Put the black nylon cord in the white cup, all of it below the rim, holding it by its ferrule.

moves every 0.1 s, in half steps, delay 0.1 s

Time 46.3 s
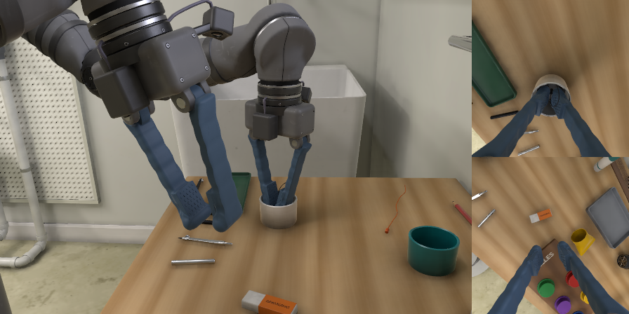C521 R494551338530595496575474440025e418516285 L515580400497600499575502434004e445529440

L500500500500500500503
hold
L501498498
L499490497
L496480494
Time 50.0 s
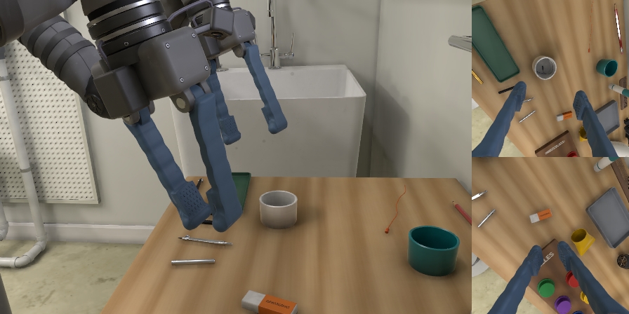C521 R494551338530595496575474440025e418516285 L507549400530594483571466438079e439541454

hold
hold
hold
hold
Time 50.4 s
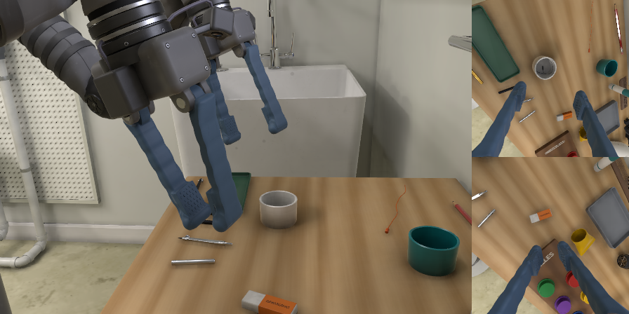C521 R494551338530595496575474440025e418516285 L507549400530594483571466438079e439541454

hold
hold
hold
hold
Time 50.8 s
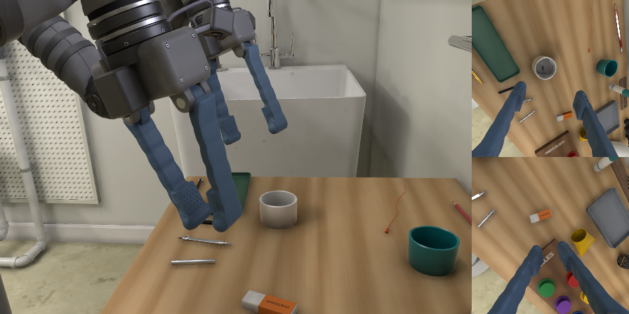C521 R494551338530595496575474440025e418516285 L507549400530594483571466438079e439541454

done
